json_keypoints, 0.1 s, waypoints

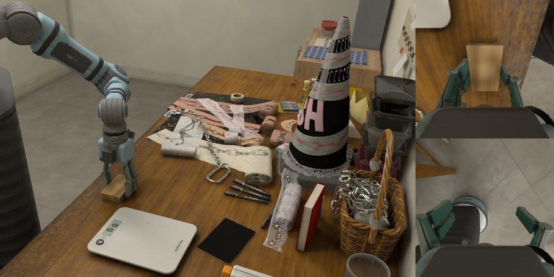R 454 -212 -11, 0 0 -100, 0 -100 0, 120. L 270 380 22, 0 0 -100, -71 -71 0, 59. Camera 1225 164 700, -78 40 -48, 44 90 4
{"right": {"points": [454.4, -211.8, 109.0, 454.4, -141.9, -11.0, 454.3, -281.9, -10.9]}, "left": {"points": [270.4, 379.6, 142.2, 242.3, 351.7, 22.3, 298.3, 407.4, 22.1]}}

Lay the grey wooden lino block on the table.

{"right": {"points": [454.2, -211.9, 109.1, 454.2, -141.9, -11.0, 454.2, -281.9, -10.9]}, "left": {"points": [270.9, 380.2, 141.5, 232.6, 341.9, 21.6, 308.9, 418.6, 21.5]}}
